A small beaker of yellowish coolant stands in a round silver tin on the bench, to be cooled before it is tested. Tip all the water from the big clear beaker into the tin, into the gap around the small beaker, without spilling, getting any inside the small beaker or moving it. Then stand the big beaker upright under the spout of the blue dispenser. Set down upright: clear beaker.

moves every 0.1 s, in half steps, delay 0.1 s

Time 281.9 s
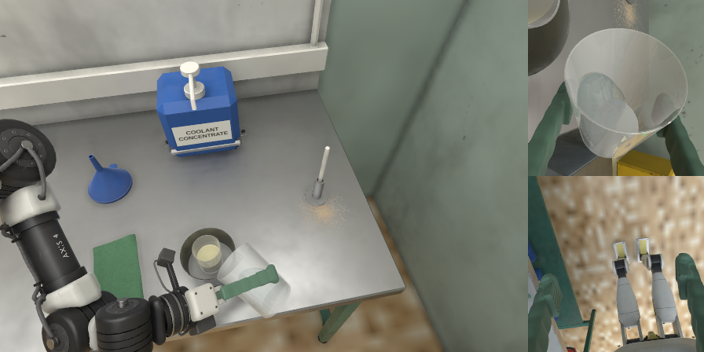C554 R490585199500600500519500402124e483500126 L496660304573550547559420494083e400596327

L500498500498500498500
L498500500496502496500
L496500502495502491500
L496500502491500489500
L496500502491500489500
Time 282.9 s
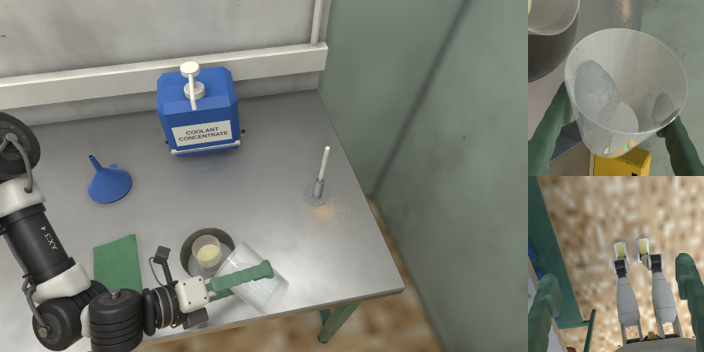C554 R490584199500600500519500402124e482500126 L495659305580543541546411502083e395593328

L498498500498500496500
L500496500496500496500
hold
L500496500498500498500
L500498500498500496500
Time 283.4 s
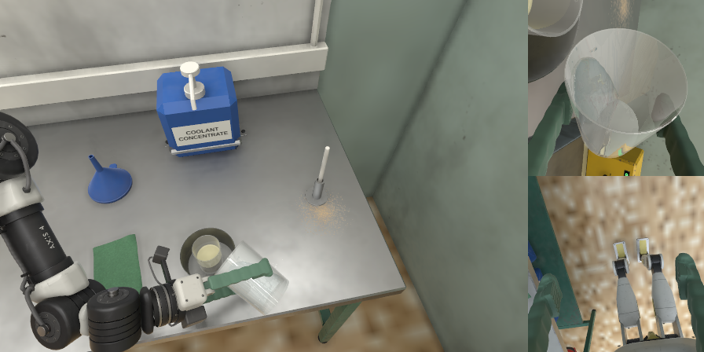C554 R490584199500600500519500402124e482500126 L495659305582541540544410504083e394592328

L500498500498500496500
L500498500498500498500
L498496500496500498500
L498496500496500496500
hold
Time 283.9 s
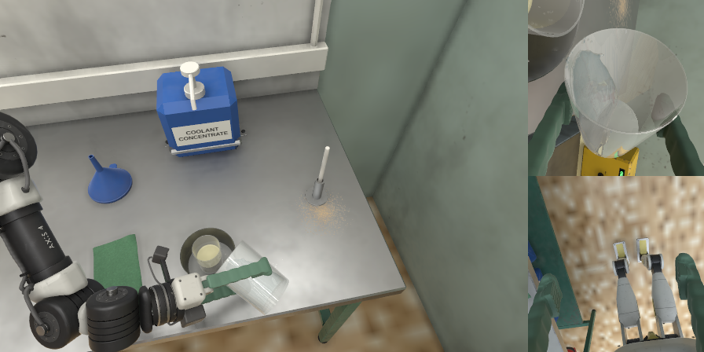C554 R490585199500600500519500402124e482500126 L495658305583540539541409506083e393592328

L500498500498500496500
hold
L500498500498500498500
L500496500498500496500
L498496500496500496500
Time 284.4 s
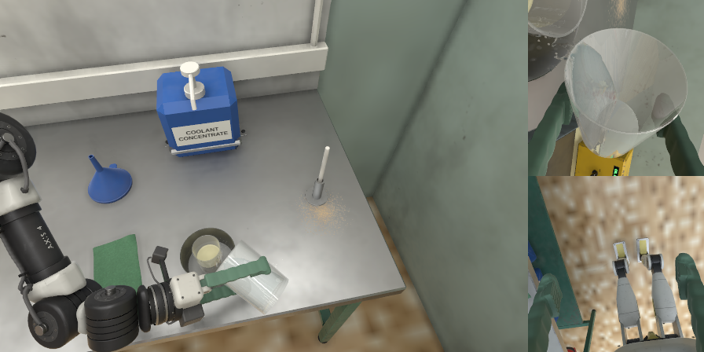C554 R490585199500600500519500402124e482500126 L495658305584538538538408507083e393592328

L498498500
L500498500498500498500
L500498500498500496500
L500498500498500496500
L500496502498500496500
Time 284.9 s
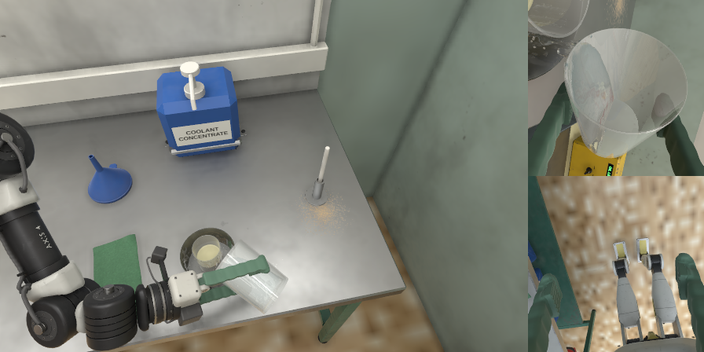C554 R490585199500600500519500402124e482500126 L495657305585536538535407509083e393592328

L498496502
L498496500496500498500
L500496500496500496500
hold
L498498500498500498500
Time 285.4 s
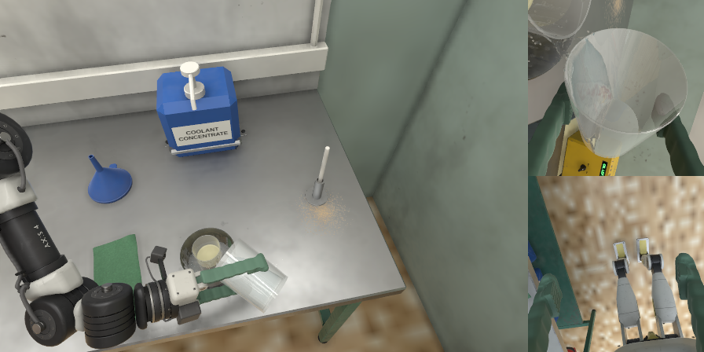C554 R490585199500600500519500402124e482500126 L495656306587534537532406511083e392592328

L498498500496500498500
L498498500496500496500
hold
L500498500498500498500
L500496502498500496500
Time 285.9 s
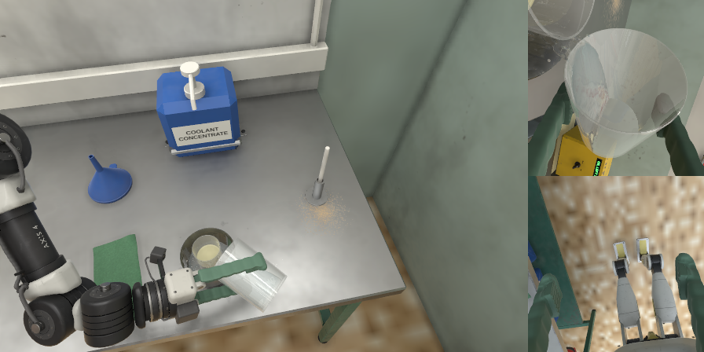C554 R490585199500600500519500402124e482500126 L494656306587532536529405514083e392592328

L498496502498500496500
L498498500498500498500
L500498500498500498500
L500498500498500496500
L500498500498500496500
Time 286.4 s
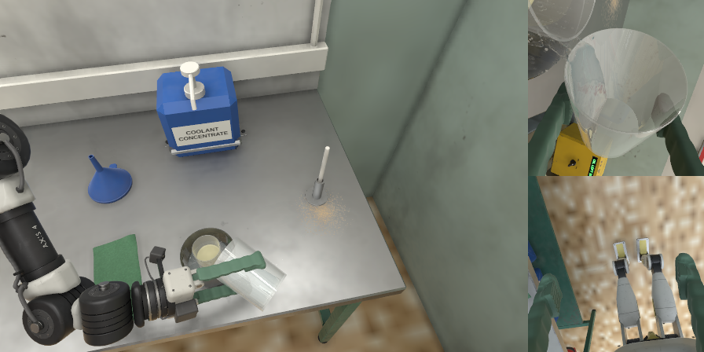C554 R490584199500600500519500402124e482500126 L494655306588531536527405515083e391592328

L498498502496500498500
L498498502496500498500
L500496500498500496500
L500498500498500496500
L498498500
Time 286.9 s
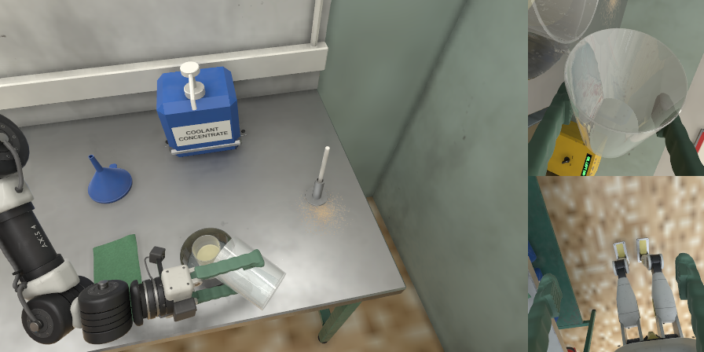C554 R490584199500600500519500402124e482500126 L494654306589528535523404517083e391592328

L498498502498500498500
L498498500498500496500
L498498500498500496500
L500496500496500496500
L500496502496500496500
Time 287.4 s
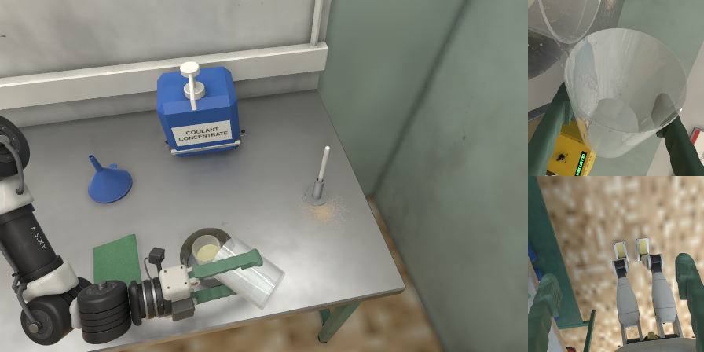C554 R490585199500600500519500402124e482500126 L494654306590526534520404519083e391592328

L498496502497500494500
L496494502495500493500
L498494502493500491500
L498492502493500491500
L496494502495500491500
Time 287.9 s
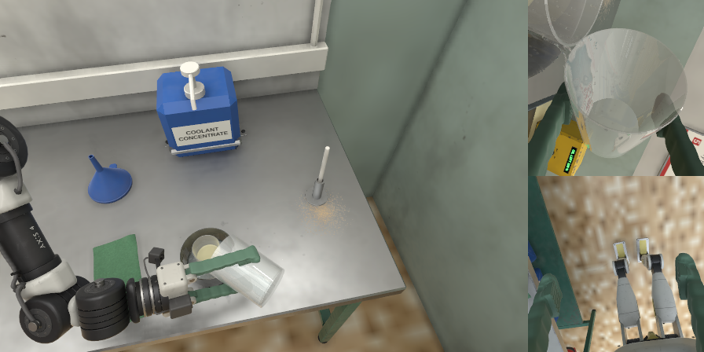C554 R490584199500600500519500402124e482500126 L493652307592522533514404524083e390592328

L496494504495500491500
L498498502497500494500
hold
hold
hold
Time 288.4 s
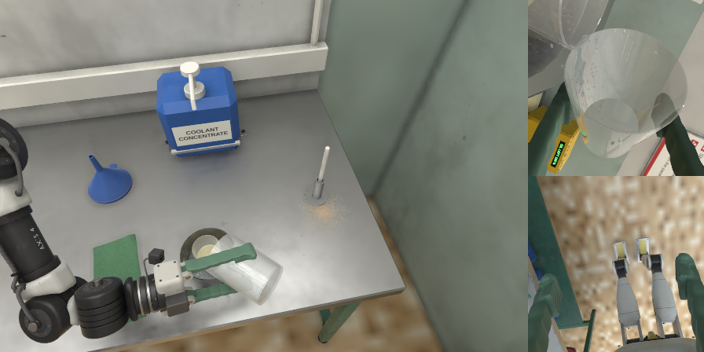C554 R490585199500600500519500402124e482500126 L492651307593518532509404527083e390593328

hold
hold
hold
hold
hold
